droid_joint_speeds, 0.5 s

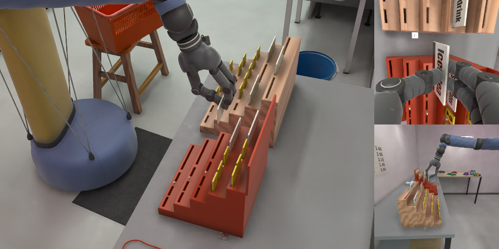R joints 111 72 -112 90 -67 -2 119, 811 -676 214, 39 -2 -92, 90 -19 39, 0, tips 0 -2 172, 15 17 180, -15 18 180. Torso joints 729. Base. Camera 938 -1644 1054, -16 71 -69, 98 18 -4

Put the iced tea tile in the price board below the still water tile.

[-0.07, 0.07, -0.06, -0.15, 0.13, 0.06, -0.21, 1.00, 0.000, 0.000, 0.000, 0.000, 0.000, 0.000, 0.000, 0.000, 0.000, 0.003, 0.000, 0.000, 0.000]
